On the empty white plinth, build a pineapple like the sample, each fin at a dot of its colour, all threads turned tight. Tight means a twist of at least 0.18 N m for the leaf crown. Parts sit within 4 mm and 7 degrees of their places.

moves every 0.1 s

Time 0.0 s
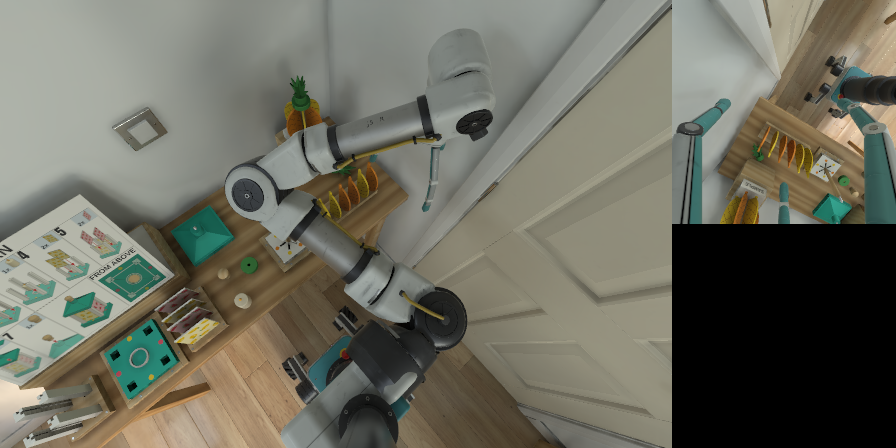C569 R547661344500600500425500434175t500404700i583548700m417548700e469627314

R500499498
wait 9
R499502499e501509506
R499510500e499519510
R499519500e499530516
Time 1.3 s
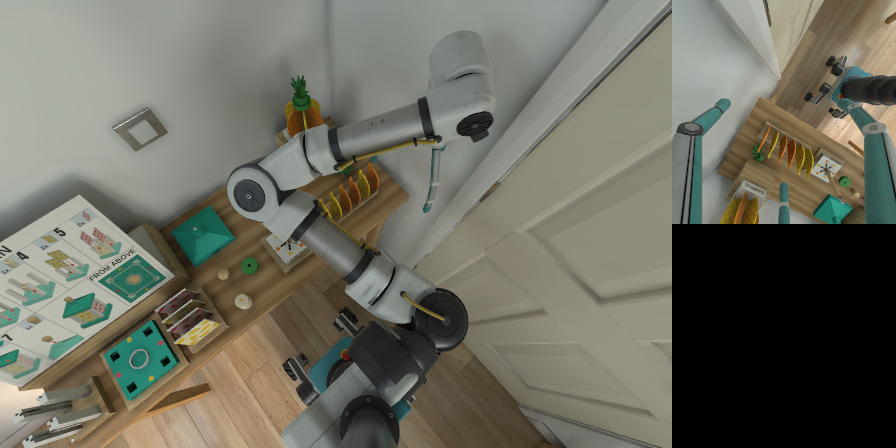C569 R548662344500600500425500434175t500404700i583548700m417548700e470627314

R498526500e499536519
R499527499e498537520
R501521498e499531519
R502511497e502519515
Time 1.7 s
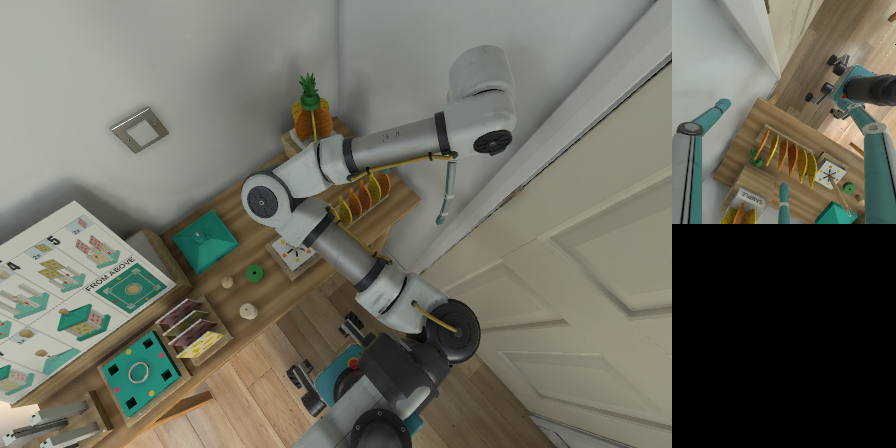C569 R555661336500600500425500434175t500404700i583548700m417548700e476629311

hold
R501500496
hold
hold
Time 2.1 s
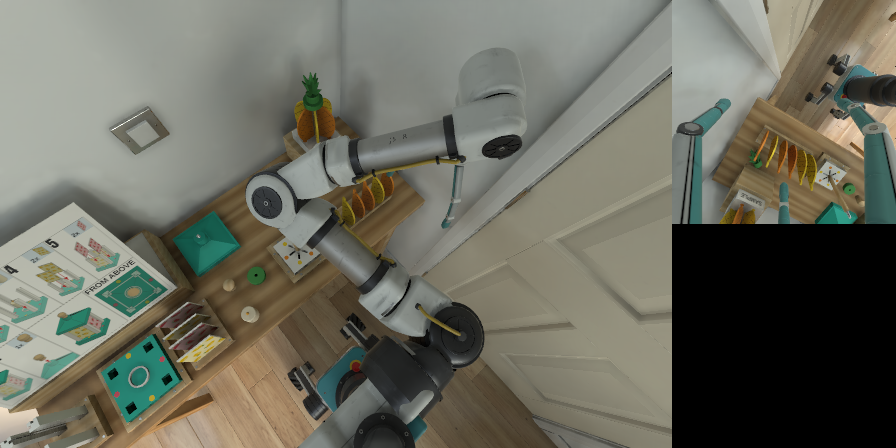C569 R556660334500600500425500434175t500404700i583548700m417548700e478629312

hold
hold
B499501502
B497504509
B493508520
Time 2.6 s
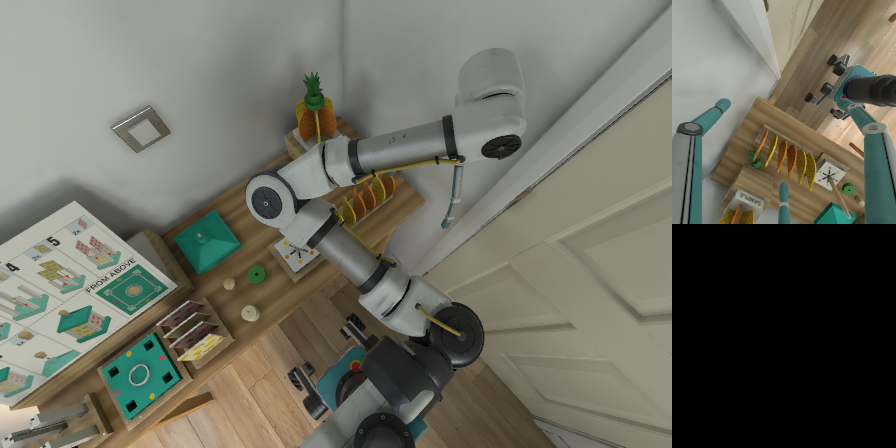C569 R556660334500600500425500434175t500404700i583548700m417548700e477630311

B490512531
B486516542
B483520551
B480522559
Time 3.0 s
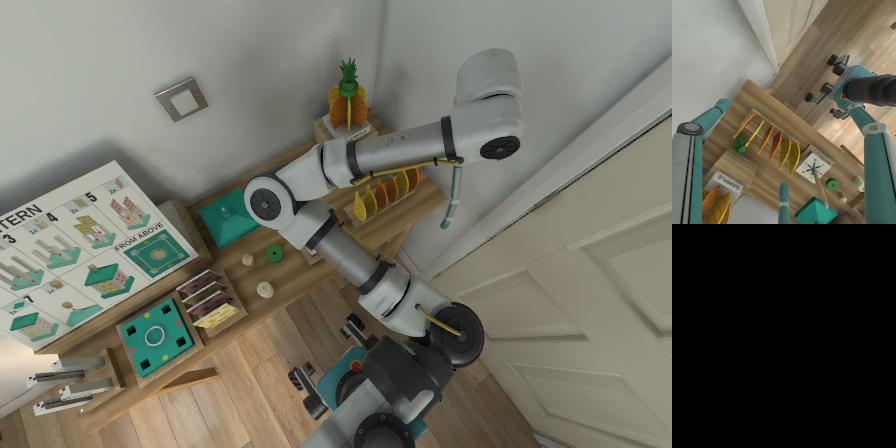C569 R555660333500600500425500434175t500404700i583548700m417548700e473630307

B477524566
B475526572
B474528575
B473528577
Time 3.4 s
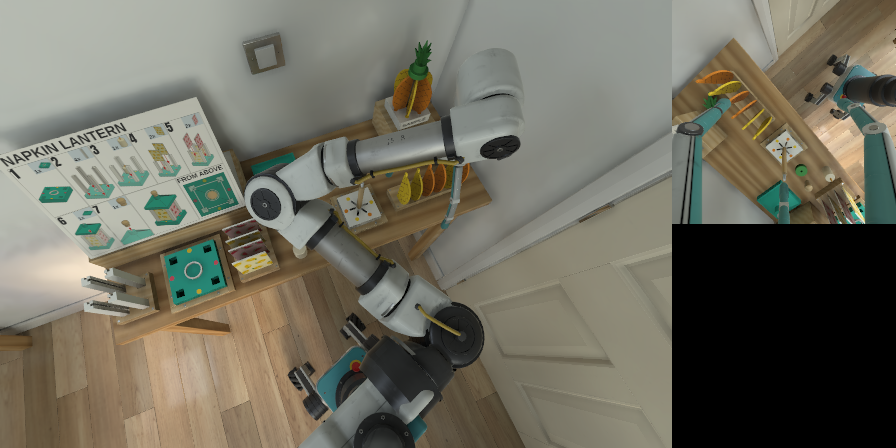C569 R556660333500600500425500434175t500404700i583548700m417548700e473630307

B473528577
B473528576
B474527573
B476525568
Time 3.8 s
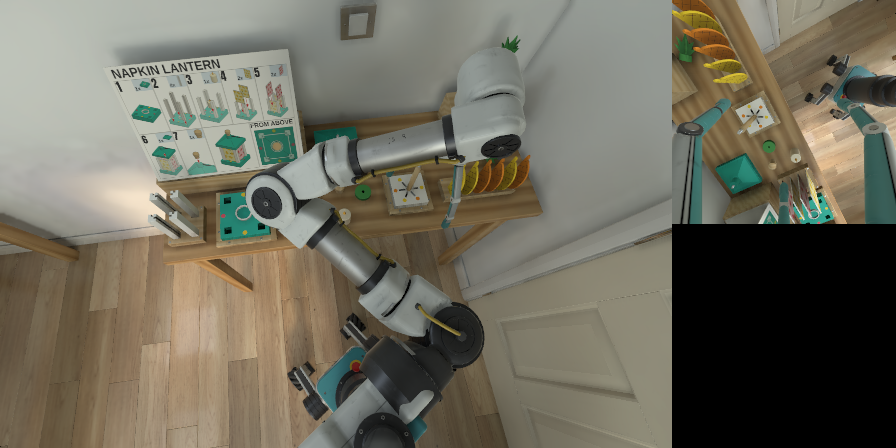C569 R556660334500600500425500433175t500404700i583548700m417548700e478630312

B479523562
B482520554
B485517545
B488514536
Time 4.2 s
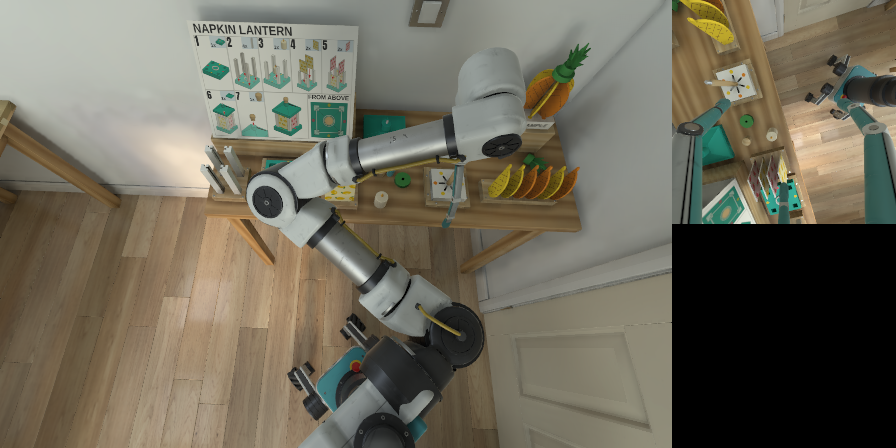C569 R557660335500600500425500434175t500404700i583548700m417548700e479630313

B492510525
B496505514
hold
hold
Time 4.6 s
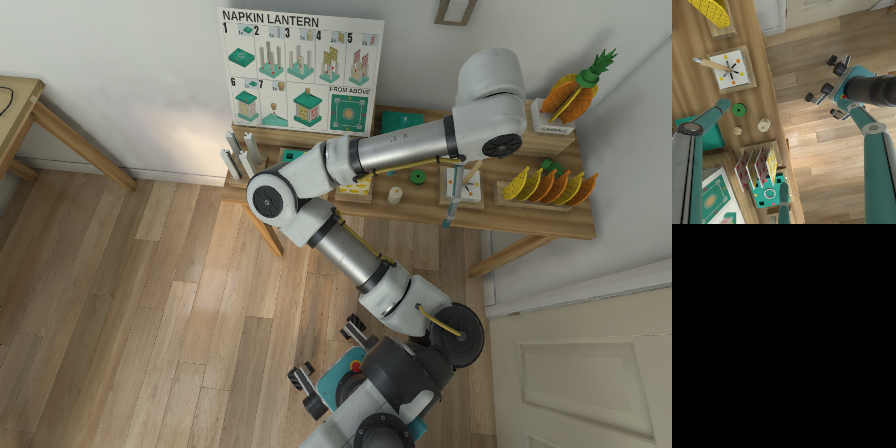C569 R557660335500600500425500434175t500404700i583548700m417548700e479630313

hold
hold
hold
hold
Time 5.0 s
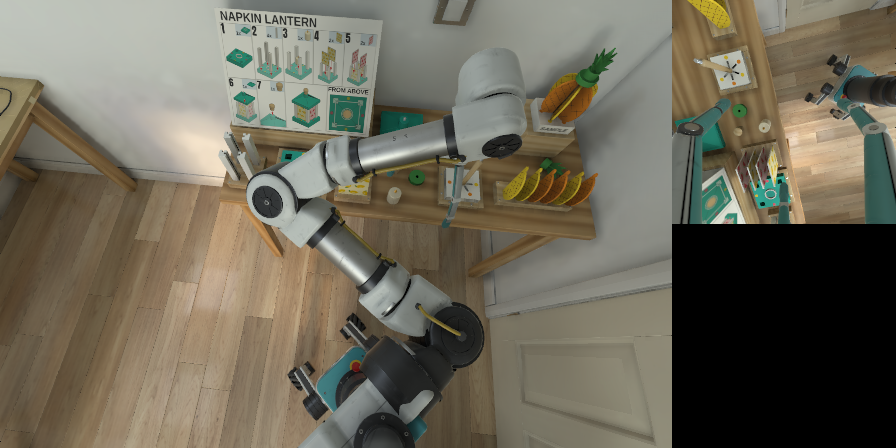C569 R556660334500600500425500434175t500404700i583548700m417548700e478630312

hold
hold
hold
R509500501500503500500t500505500i496498500m504498500e505494504
R520501504500506500500t500510500i491495500m509495500e510484506
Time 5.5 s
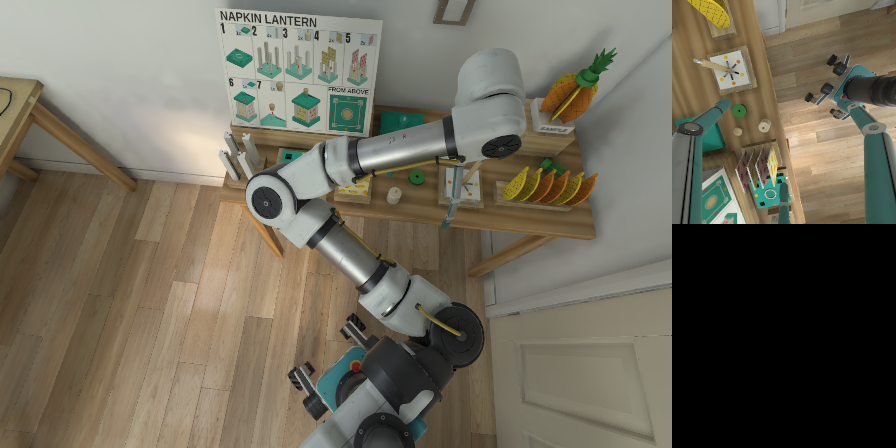C569 R557660334500600500425500434175t500405700i582548700m418548700e478629312

R539503510500513500500t500512500i490494500m510494500e522467511
R555505515500518500500t500511500i491494500m509494500e533456516
R568507519501522500500t500511500i491494500m510494500e546446518
R576508522501525499500t500511500i490495500m510495500e558448523
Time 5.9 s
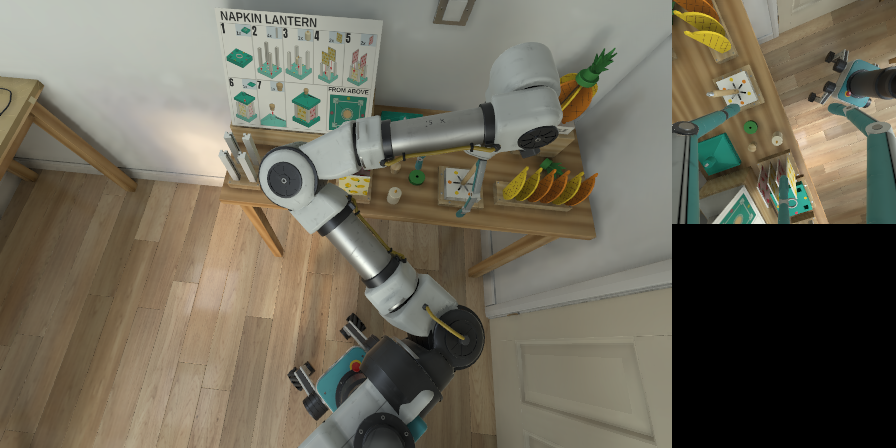C569 R572662339499600499415499448147t500421700i569540700m431540700e488616316

R579508522501526499500t500511500i490495500m510495500e564465532
R581509523501527499500t500511500i490495500m510495500
R581509523501527499500t500511500i490494500m510494500
R581509523501526499500t500511500i490494500m510494500
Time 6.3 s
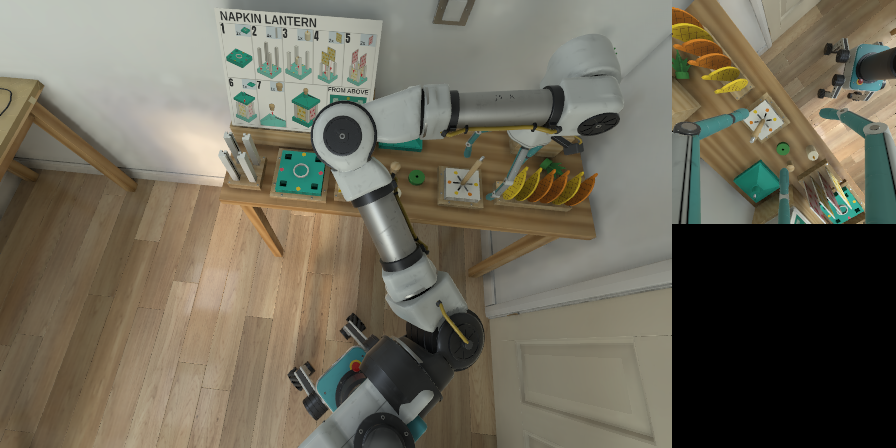C569 R598665347499600499403499476117t500435700i557533700m444533700e509607328

R579508521501525499500t500511500i490494500m510494500
R573507520501524499500t500511500i490494500m510494500
R559506515501520499500t500512500i490494500m510494500
R543504511501515499500t500512500i490494500m510494500
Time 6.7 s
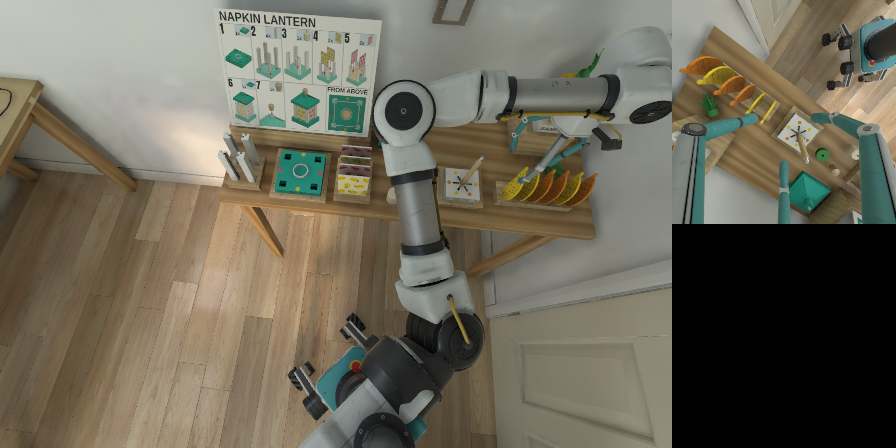C569 R621668354499600499400499502088t500450700i544525700m456525700e532610338

R524501505t500512500i490494500m510494500
R511499501t500512500i490494500m510494500
Rt500512500i489494500m511494500
Rt500513500i489494500m511494500
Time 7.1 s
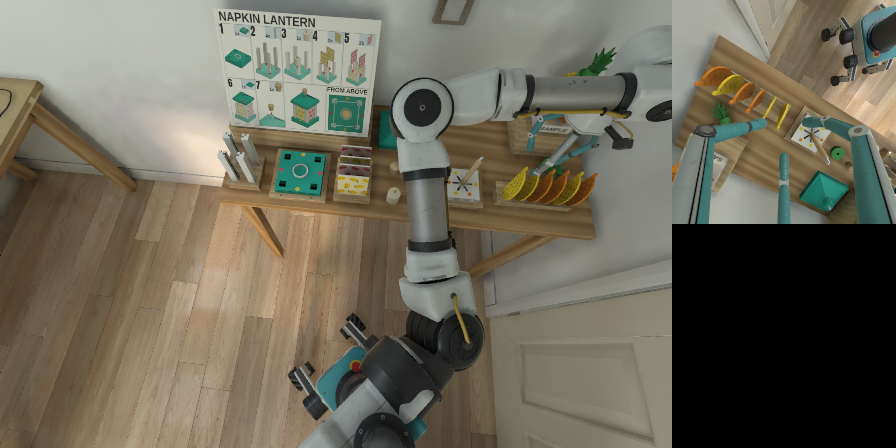C569 R627669355500600500400500510058t500466700i531518700m469518700e537611339

Rt500513500i489494500m511494500
R500499499t500513500i489494500m511494500
Rt500506500i490494500m510494500
Rt500505500i495497500m505497500
